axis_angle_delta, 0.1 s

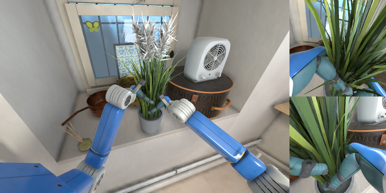R 643 132 1092, 14 77 -62, 98 -18 -1, 96, tips 15 -14 121, 20 102 125, 4 96 125. L 626 175 1161, 56 -56 -61, -70 -71 1, 96, tips 15 16 121, 21 -106 124, 4 -97 125. Base. Camera 138 28 1496, 79 25 -55, 30 -95 0

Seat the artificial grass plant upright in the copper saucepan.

right position: 0.0 0.0 1.0; rotation: 0.15 -0.63 -0.77 0.3; gripper: 8.3; thumb: 0.0 0.7 0.1; index: 0.0 -0.9 0.2; middle: 0.0 -0.7 0.0
left position: 0.1 -0.1 0.9; rotation: 0.84 -0.21 0.50 0.2; gripper: 8.8; thumb: 0.1 -1.6 0.4; index: 0.0 1.1 0.4; middle: 0.0 0.5 0.0
